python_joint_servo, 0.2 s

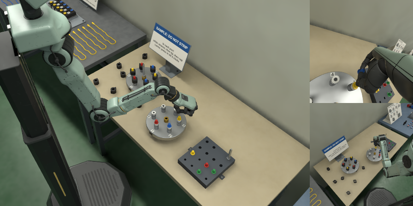R joints 18 11 110 -3 -83 4, 609 -165 1008, 2 -1 -100, 92 -38 2, 1, tips 23 41 128, 25 68 131, 8 54 76, -13 51 68. Torso joints 768. Base. Camera 41 -1093 2328, 25 60 -75, 92 -39 0
arm.servo_j([0.318, 0.190, 1.927, -0.052, -1.450, 0.064])
arm.gripper.move(0.001)
arm.move_thumb(0.023, 0.041, 0.128)
arm.move_index(0.025, 0.068, 0.131)
arm.move_middle(0.008, 0.054, 0.076)
arm.move_ring(-0.013, 0.051, 0.068)
torso.move(0.768)
base.move(0.000, 0.000, 0.000)

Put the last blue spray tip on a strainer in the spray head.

arm.servo_j([0.221, 0.134, 1.994, -0.106, -1.472, 0.146])
arm.gripper.move(0.000)
arm.move_thumb(0.023, 0.047, 0.126)
arm.move_index(0.026, 0.063, 0.128)
arm.move_ring(-0.013, 0.050, 0.068)
